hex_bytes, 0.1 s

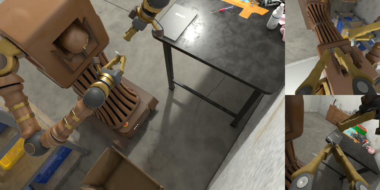R -208 702 479, 33 29 90, 94 -16 -30, 2. L -170 665 559, -65 76 -2, -25 -24 -94, 11. Camera 1681, -16 90 41, 99 17 0

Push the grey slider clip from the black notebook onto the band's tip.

800800800800800800FFF79E8968168027C883EEB5
